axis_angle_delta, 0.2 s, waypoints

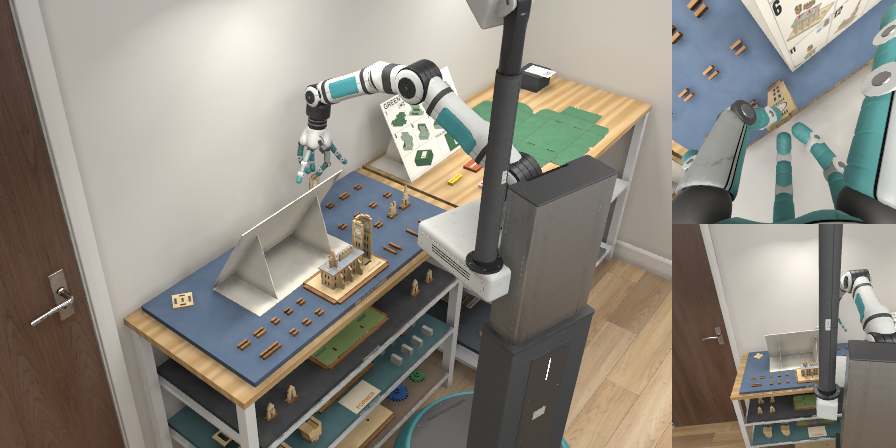R 719 197 200, -4 13 -99, 96 30 0, 19, tips 0 -18 146, 113 -36 129, 10 14 147, -11 14 146, -108 -35 134. Base. Camera -1073 1237 1461, 69 -43 -58, -54 -84 -1

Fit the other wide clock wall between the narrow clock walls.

position: 0.0 0.0 -1.4; gripper: 1.2; thumb: 0.0 0.5 0.0; index: 0.0 0.0 0.0; middle: -0.3 -0.4 0.0; ring: 0.3 -0.4 0.0; little: -0.5 -0.1 -0.5
base: 0.0 0.0 0.0
